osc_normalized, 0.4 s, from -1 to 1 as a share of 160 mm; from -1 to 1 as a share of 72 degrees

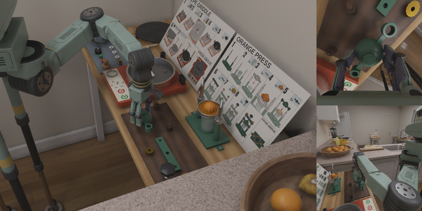R 596 -34 69, 0 0 -100, -63 -78 0, 68. Base. Camera 529 -994 947, 10 75 -65, 99 -12 1

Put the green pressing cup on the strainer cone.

[0.391, -0.114, 0.404, 0.000, 0.000, 0.000, 0.02, 0.000, 0.000, 0.000]
